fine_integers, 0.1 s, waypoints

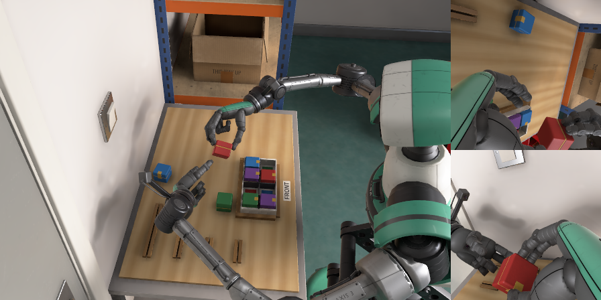R 544 -59 211, 3 83 -56, 96 13 25, 40, tips 15 17 124, 24 71 126, 7 71 125, -10 43 56, -22 42 51. L 578 27 187, -38 -92 7, -50 26 82, 60, tips 15 -9 125, 24 -85 126, 7 -84 125, -10 -40 66, -22 -39 59. Base. Camera 345 778 1016, 16 -70 -70, -97 -23 1
54367,-5900,21133,-14432,-18904,-10297,3952,1521,1666,12431,2363,7106,12556,670,7131,12498,-1001,4254,5578,-2185,4198,5054,57794,2673,18749,13277,-7142,1670,6026,1464,-921,12457,2402,-8481,12595,656,-8413,12532,-1001,-3991,6608,-2161,-3862,5931,0,0,0

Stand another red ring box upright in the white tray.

52491,-6217,19684,-15804,-20151,-8346,2489,1605,2793,12279,2285,6391,12367,648,6521,12324,-959,4141,5671,-2074,4021,5189,57759,2854,18669,14534,-8816,2426,6054,1475,-842,12458,2402,-8381,12595,652,-8428,12535,-1003,-3991,6611,-2115,-3867,5881,-26,28,1
